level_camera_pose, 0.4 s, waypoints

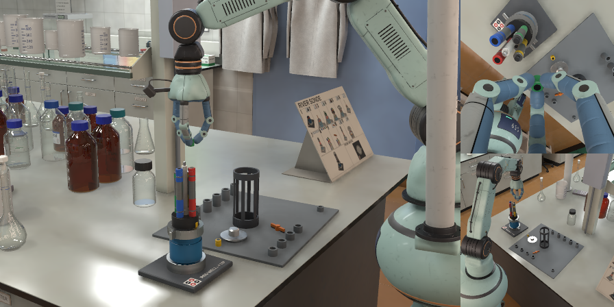R -89 335 1315, 2 100 0, 22 0 98, 9, tips 0 -12 146, 11 6 146, -12 7 146. Base. Camera 1446, 0 27 96, 100 -1 0
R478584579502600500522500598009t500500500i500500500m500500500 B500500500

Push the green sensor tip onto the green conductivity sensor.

R471591569501600500529500596000t500512494i484491490m515491491
